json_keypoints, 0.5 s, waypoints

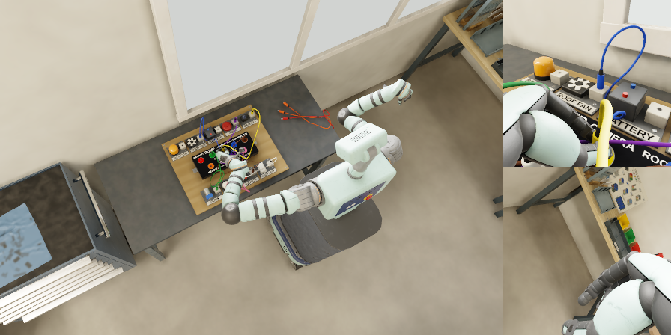R 269 -520 1059, -25 -4 -97, 17 -99 0, 11, tips 13 23 104, 13 55 105, 5 37 62. L 503 387 886, 59 -39 -71, -55 -83 0, 1, tips 17 -29 105, 13 -48 106, 5 -37 53. Base. Camera -154 722 2694, 26 -22 -94, -47 -88 7
{"right": {"points": [299.2, -514.8, 1174.9, 266.3, -504.8, 1058.9, 271.4, -535.0, 1058.9], "thumb": [13.0, 22.7, 104.2], "index": [13.1, 55.3, 104.9], "middle": [5.5, 36.5, 62.2]}, "left": {"points": [432.1, 433.5, 970.8, 497.1, 378.6, 885.6, 508.5, 395.9, 885.6], "thumb": [17.1, -29.5, 104.9], "index": [13.3, -48.2, 105.9], "middle": [5.3, -37.5, 53.0]}, "base": [0.0, 0.0, 0.000]}

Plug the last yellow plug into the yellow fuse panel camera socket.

{"right": {"points": [300.6, -514.1, 1175.1, 267.7, -504.0, 1059.1, 272.8, -534.1, 1059.1], "thumb": [12.7, 22.9, 104.0], "index": [12.6, 55.9, 104.7], "middle": [5.5, 36.6, 62.2]}, "left": {"points": [431.6, 432.8, 972.2, 495.6, 377.6, 886.4, 506.9, 394.7, 886.3], "thumb": [15.3, -53.6, 94.8], "index": [18.0, -24.4, 94.2], "middle": [5.2, -37.0, 53.1]}, "base": [0.0, 0.1, 0.000]}
